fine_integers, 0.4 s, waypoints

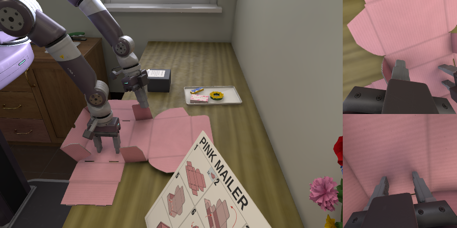R 483 -108 795, 0 0 -100, 100 -1 0, 55. L 594 40 889, 27 -16 -95, -47 -88 1, 0. Base. Camera 747 -734 1383, -5 82 -57, 100 6 -1
48312,-10843,79476,22253,22135,9,5508,59366,3957,88887,29277,-7283,4715,0,0,0,0

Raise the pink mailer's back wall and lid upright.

48222,-10915,78130,22209,22090,82,5500,60896,6301,88893,27128,-16256,4466,0,-2,8,-2
